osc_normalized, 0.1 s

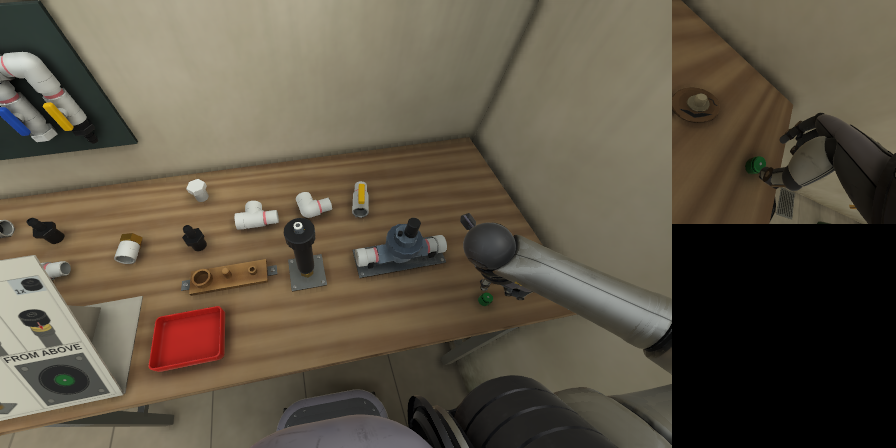R 294 -373 65, 0 0 -100, -24 -97 0, 26, tips 13 12 104, 13 66 105, 6 36 62, -8 33 56. Base. Head -9 55. Camera 121 -14 624, 56 -9 -82, -16 -99 0

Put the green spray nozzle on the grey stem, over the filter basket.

[-0.003, 0.013, -0.054, 0.000, 0.000, 0.000, 0.37, 0.000, 0.008, 0.000, 0.000, 0.000, 0.000, 0.000, 0.000, 0.000, 0.000, 0.000, 0.000, 0.000, 0.000, 0.000, 0.000, 0.000]
